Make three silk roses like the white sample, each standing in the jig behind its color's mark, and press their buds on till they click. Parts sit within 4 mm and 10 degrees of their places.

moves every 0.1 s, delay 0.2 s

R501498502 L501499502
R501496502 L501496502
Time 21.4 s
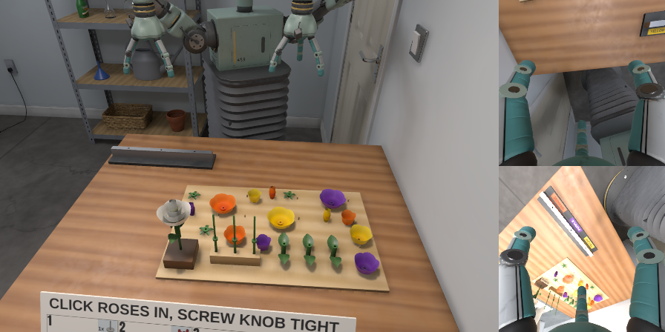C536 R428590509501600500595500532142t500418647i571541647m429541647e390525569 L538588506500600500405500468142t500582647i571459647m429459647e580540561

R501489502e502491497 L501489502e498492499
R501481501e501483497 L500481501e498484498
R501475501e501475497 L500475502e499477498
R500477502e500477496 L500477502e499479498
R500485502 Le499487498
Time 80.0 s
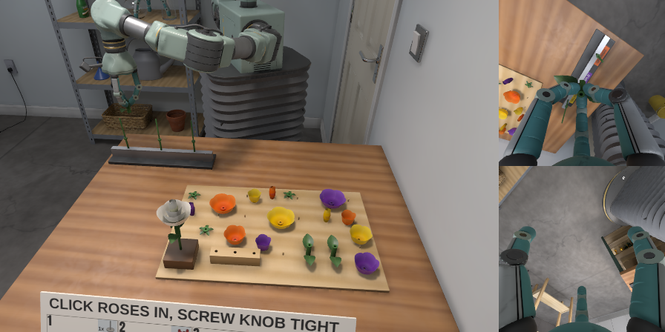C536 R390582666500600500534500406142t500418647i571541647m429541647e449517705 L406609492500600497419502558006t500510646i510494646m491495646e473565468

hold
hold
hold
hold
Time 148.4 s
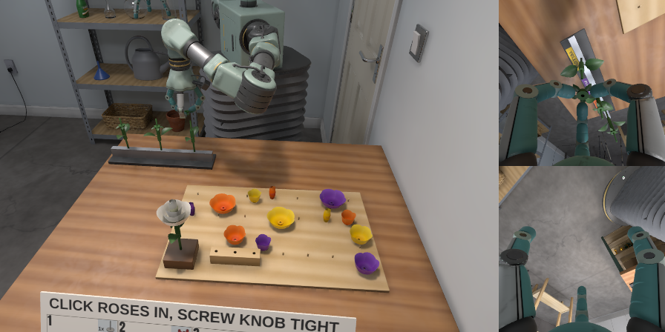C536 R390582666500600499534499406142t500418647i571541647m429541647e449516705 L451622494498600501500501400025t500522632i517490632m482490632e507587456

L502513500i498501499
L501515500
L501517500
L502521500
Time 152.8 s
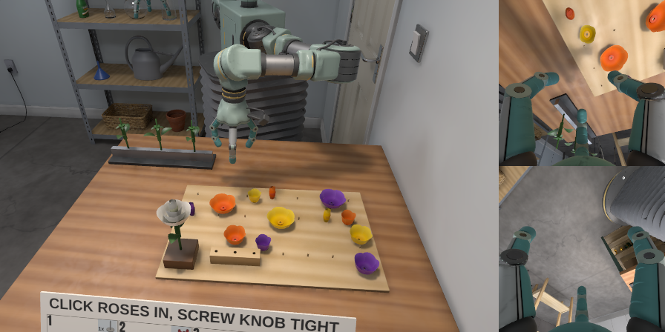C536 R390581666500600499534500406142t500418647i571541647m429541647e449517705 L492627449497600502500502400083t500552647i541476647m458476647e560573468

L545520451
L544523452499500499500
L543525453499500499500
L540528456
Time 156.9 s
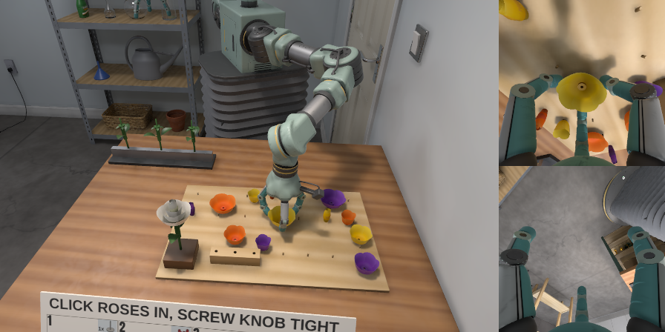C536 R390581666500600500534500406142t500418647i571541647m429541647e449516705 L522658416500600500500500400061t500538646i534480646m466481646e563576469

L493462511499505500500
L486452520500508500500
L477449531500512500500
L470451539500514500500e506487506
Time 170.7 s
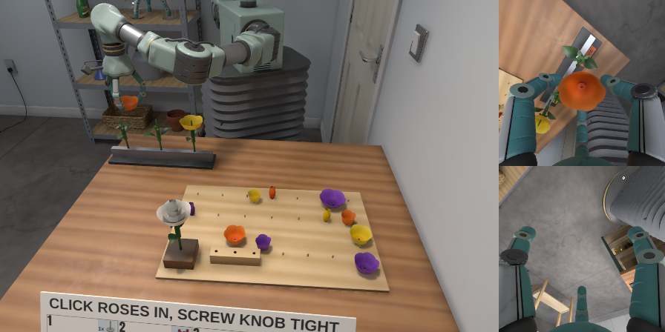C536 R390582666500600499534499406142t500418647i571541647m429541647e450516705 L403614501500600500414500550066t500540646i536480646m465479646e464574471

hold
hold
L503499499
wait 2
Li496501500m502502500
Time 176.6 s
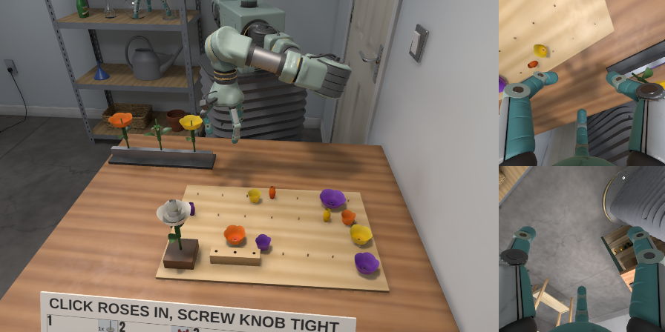C536 R390581666500600499534499406142t500418647i571541647m429541647e449516705 L488620462499600500400499504082t500549646i542476647m458475647e553581464

L565513475500489500500
L565513476500489500500e545503536
L566514476499489500500e541505536
L565516476499489500500
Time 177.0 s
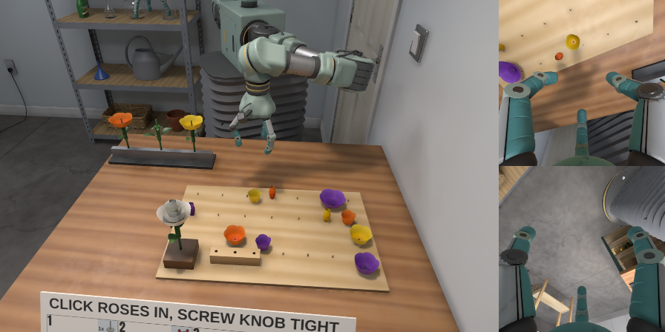C536 R390581666500600500534500406142t500418647i571541647m429541647e449516704 L509624454500600501400500491082t500549646i542476647m458475647e572582475

L565517476499490500500
L564519476500491500500
L564520477500491499500e521504527
L563523477500491499500e518507524
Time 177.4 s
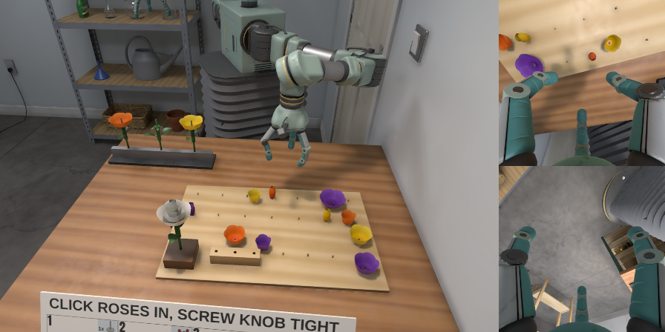C536 R390581666500600500534500406142t500418647i571541647m429541647e449516704 L530630446499600500402499480082t500549646i542476647m458475647e584583487

L560526478499492499500e513510518
L556530479499493500500e510513515
L546532483499495500500e506516510
L532529489499496500500
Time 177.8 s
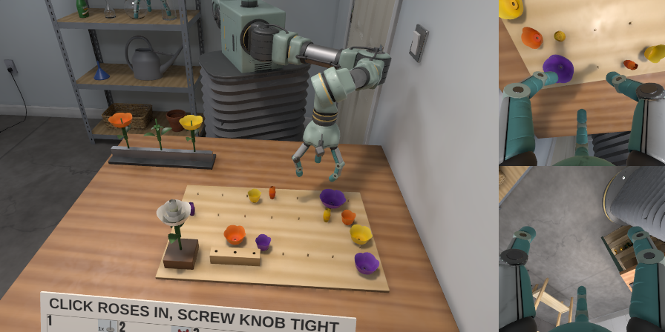C536 R390581666500600499534500406142t500418647i571541647m429541647e449516704 L550638439500600501404500470082t500549646i542476647m458475647e590585494

L518522494
L508513498
hold
hold
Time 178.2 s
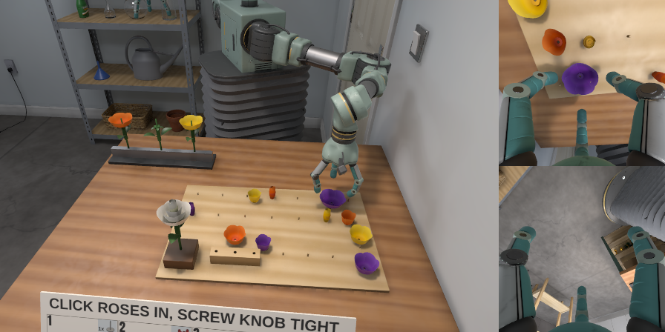C536 R391581666500600500534500406142t500418647i571541647m429541647e449516704 L560646435500600500406500467082t500549646i542476647m458475647e592590497

hold
hold
hold
L500498502
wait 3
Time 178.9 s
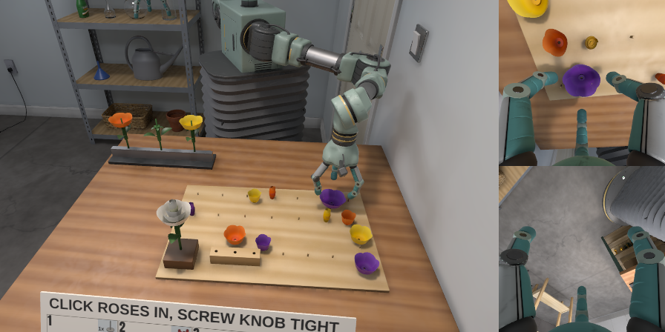C536 R390581666500600500534500406142t500418647i571541647m429541647e449516704 L560648435500600500406500466082t500549646i542476647m458475647e592590497

L500498501
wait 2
L501505502
L502513502
L503520502
L502523502
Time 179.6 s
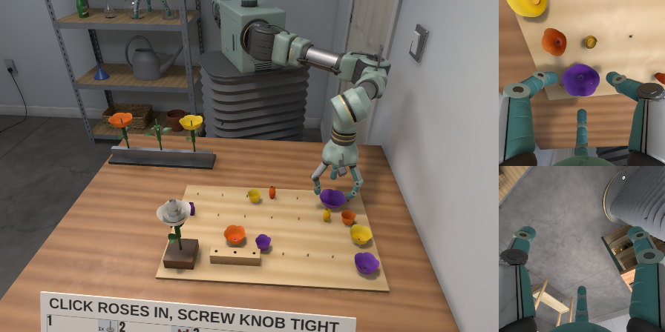C536 R390581666500600500534500406142t500418647i571541647m429541647e449516704 L560648435500600500406500466082t500549646i542476647m458475647e592590497

L502521501
L501516501e499513501
L501509501
L500504501
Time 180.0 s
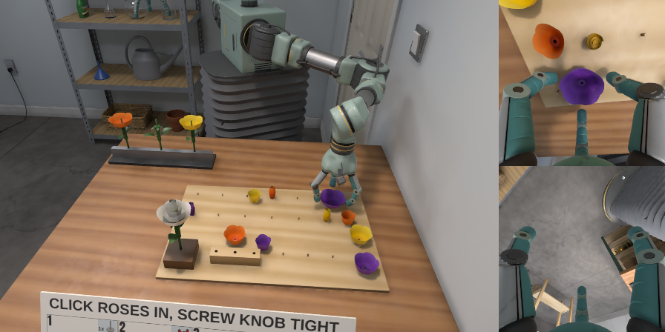C536 R390581666500600500534500406142t500418647i571541647m429541647e449516704 L560656435500600500406500466082t500549646i542476647m458475647e592594498

hold
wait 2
Lt500495500i496502500m504502500
hold
Lt500495500i496502500m504503500
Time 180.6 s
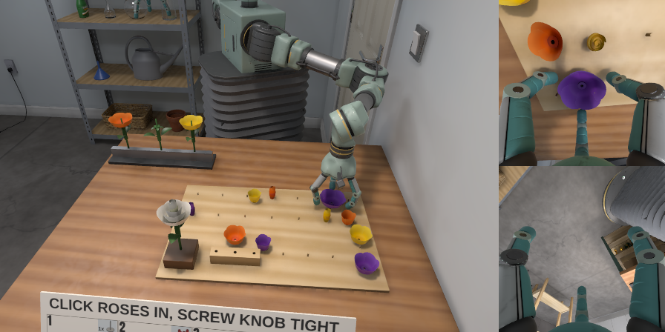C536 R390581666500600500534500406142t500418647i571541647m429541647e449516704 L560658435500600500406500466082t500549646i542476647m458475647e592596498

Lt500495500i496502500m504503500
Lt500495500i496502500m504503500
Lt500495500i496503500m505502500
Lt500495500i496503500m505502500
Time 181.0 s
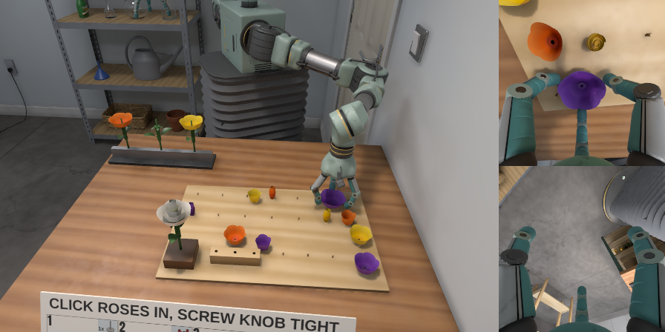C536 R390581666500600500534500406142t500418647i571541647m429541647e449516704 L560658435500600500406500466072t500544646i538478647m462478647e592596498

Lt500499500i499501500m501500500
Lt500498499i496502499m503502499
hold
L500493501500499500500
L500483501t500498500
L494470504500497500500
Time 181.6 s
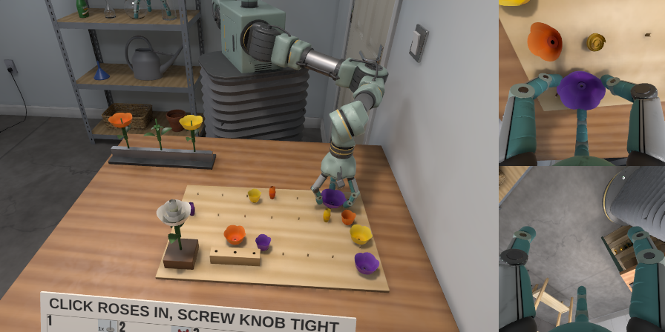C536 R390581666500600500534500406142t500418647i571541647m429541647e449516704 L560658435500600500406500466065t500540646i536480646m465480647e592596498

L485458508500494500500
L471452514500491500500e498481494
L459452519500489500500e496484492
L450456523500487500500e492489487
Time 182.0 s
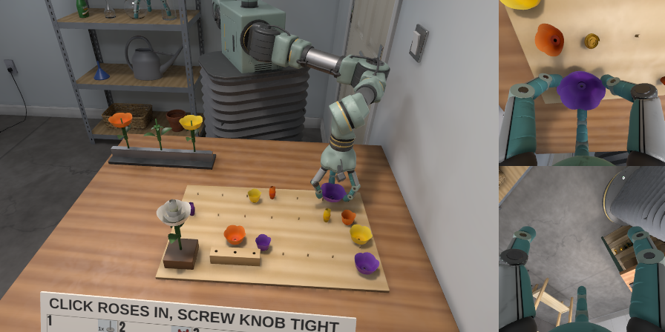C536 R390581666500600500534500406142t500418647i571541647m429541647e449516704 L559651436500600500407500464065t500540646i536480646m465480646e592592498

L445462525500485500500e488493482
L442467527501484500500e483497477
Re500502501 L440471528501483500500
L439473528501482500500
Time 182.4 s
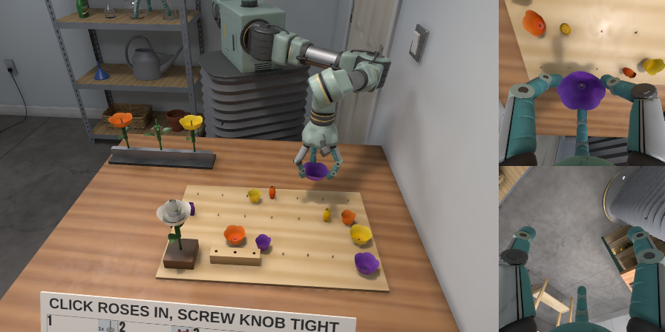C536 R390582666500600500534500406142t500418647i571541647m429541647e449516704 L544636442500600499413500451065t500540646i536480646m465480646e590588494

L439476529500481500500e471496467
L438477529500480500500e465492464
L438479530500479500500
L437481530501479501500
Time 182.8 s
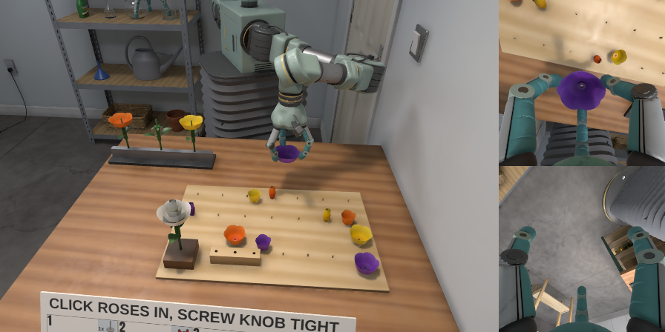C536 R390582666500600500534500406142t500418647i571541647m429541647e449517705 L524628451500600500424500435065t500540646i536480646m465480646e582588485

L437482529501479501500e445503460
L437483529500479501500e441500461
L436484529500478500500
L436485530500478500500
